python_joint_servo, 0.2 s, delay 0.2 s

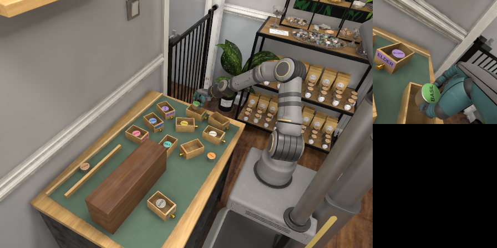R joints 73 40 40 108 10 -2 -26, 508 -258 85, 23 13 -96, 86 -48 14, 20, tips 13 17 104, 13 61 105, 5 38 53. Torso joints 481. Base. Camera 119 760 939, 29 -68 -68, -89 -45 7
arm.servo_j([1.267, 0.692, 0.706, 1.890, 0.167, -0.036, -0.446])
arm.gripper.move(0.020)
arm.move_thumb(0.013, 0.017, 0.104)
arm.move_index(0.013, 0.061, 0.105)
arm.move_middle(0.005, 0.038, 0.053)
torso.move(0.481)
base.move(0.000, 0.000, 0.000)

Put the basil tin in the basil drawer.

arm.servo_j([1.242, 0.815, 0.677, 1.863, 0.129, -0.109, -0.472])
arm.gripper.move(0.005)
arm.move_thumb(0.014, 0.033, 0.100)
arm.move_index(0.015, 0.045, 0.101)
arm.move_middle(0.005, 0.037, 0.053)
